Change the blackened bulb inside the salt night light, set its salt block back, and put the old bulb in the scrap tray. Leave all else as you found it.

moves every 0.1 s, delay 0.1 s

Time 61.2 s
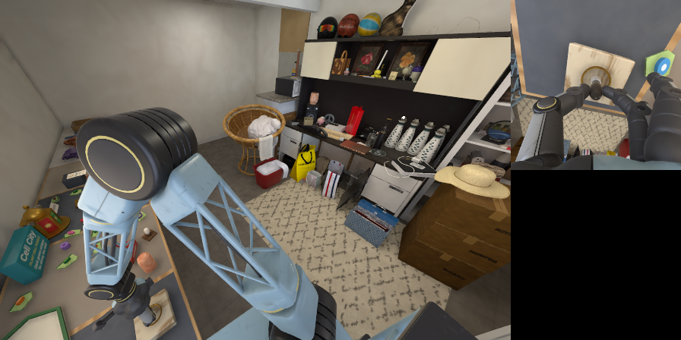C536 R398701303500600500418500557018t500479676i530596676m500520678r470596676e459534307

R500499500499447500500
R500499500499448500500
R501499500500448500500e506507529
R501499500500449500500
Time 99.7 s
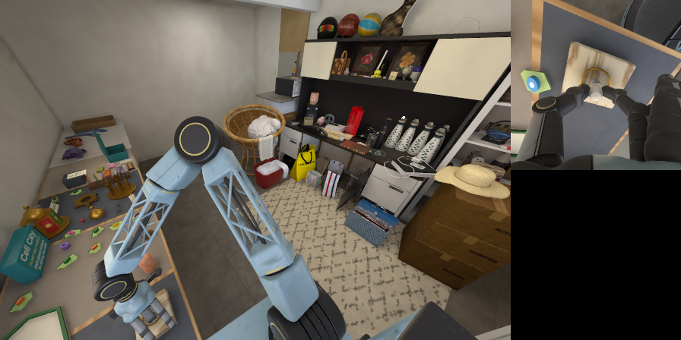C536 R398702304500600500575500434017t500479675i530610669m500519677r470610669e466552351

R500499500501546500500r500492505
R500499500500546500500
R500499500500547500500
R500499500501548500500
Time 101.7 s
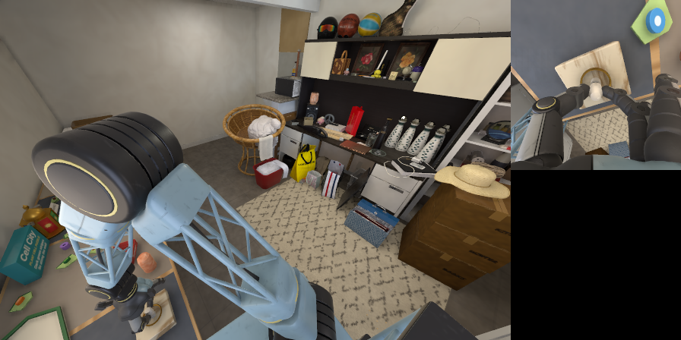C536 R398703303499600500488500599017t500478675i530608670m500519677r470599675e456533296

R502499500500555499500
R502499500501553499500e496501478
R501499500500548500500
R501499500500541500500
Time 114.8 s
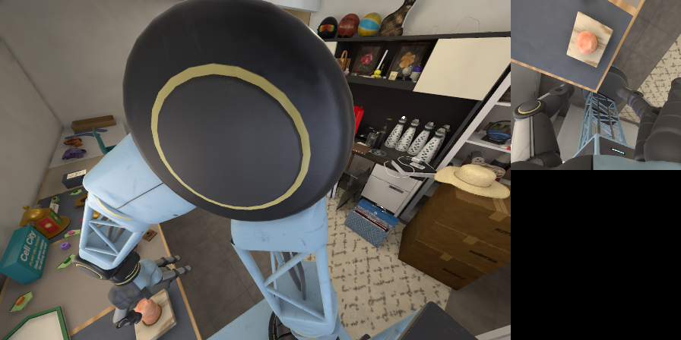C536 R418662300500600500553500585076t500449676i530625657m500549678r470622659e498512281

hold
hold
hold
hold
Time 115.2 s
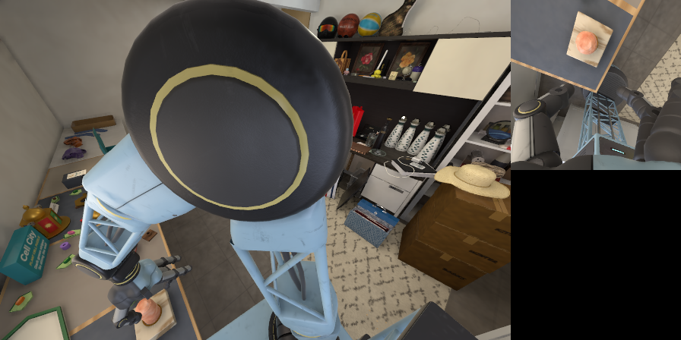C536 R418662300500600500553500585076t500449676i530625657m500549678r470622659e498512281

hold
hold
hold
hold
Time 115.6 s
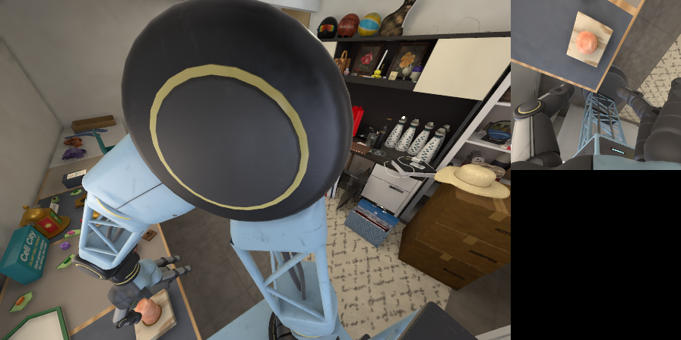C536 R418662300500600500553500585076t500449676i530625657m500549678r470622659e498512281

done
